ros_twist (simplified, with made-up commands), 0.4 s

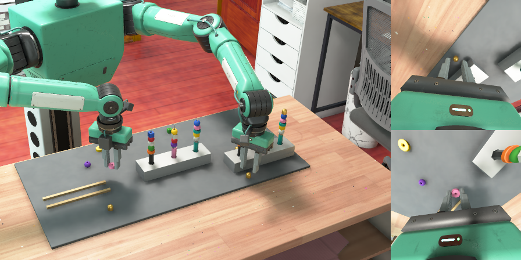R 546 -209 66, 0 1 -100, 88 48 0, 20. L 802 93 52, 1 -1 -100, -97 -24 -1, 29. Camera 1613 -985 1035, -58 60 -54, 70 71 4

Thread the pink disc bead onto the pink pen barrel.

right_twist: {linear: {x: 0.040, y: 0.092, z: 0.192}, angular: {x: 0.00, y: 0.00, z: 0.04}}
right_gripper: {position: 0.018}
left_twist: {linear: {x: 0.000, y: 0.001, z: 0.000}, angular: {x: 0.00, y: 0.00, z: 0.00}}
left_gripper: {position: 0.029}
